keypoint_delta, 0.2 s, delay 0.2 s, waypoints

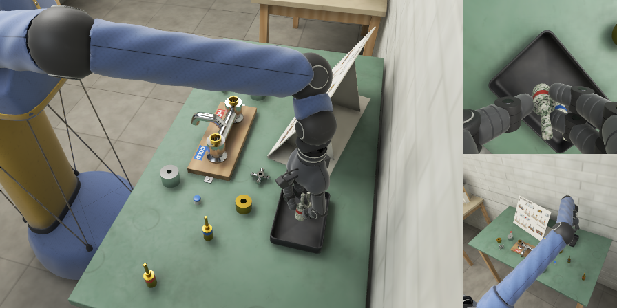R 144 791 579, 0 100 0, -47 0 88, 12, tips 0 -18 176, 15 19 178, -15 16 177. Base. Camera 894, -3 72 69, 100 3 0

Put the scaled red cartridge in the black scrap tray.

R502513492497500511509501489t500512495i500487495m500491497 B500501500
